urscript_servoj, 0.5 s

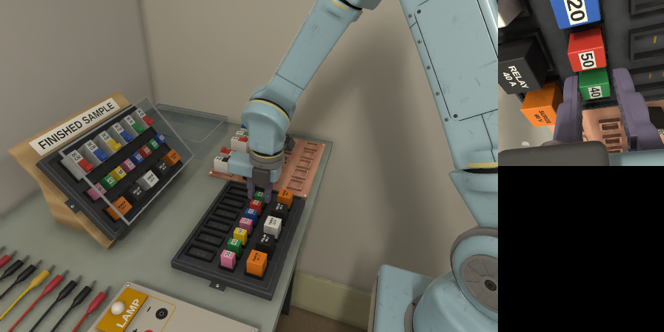R joints 41 33 21 125 -35 31 -98, 430 -169 898, -1 0 -100, 100 2 -1, 26. Torso joints 532. Base. Camera 265 350 1351, 30 -77 -57, -93 -37 1
servoj([0.7211, 0.5731, 0.3742, 2.1854, -0.6082, 0.5413, -1.7070])
rq_move(164)
set_torso([0.532])
set_base([0.000, 0.000, 0.0000])

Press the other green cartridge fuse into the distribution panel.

servoj([0.7499, 0.5375, 0.4056, 2.1827, -0.5922, 0.5860, -1.7465])
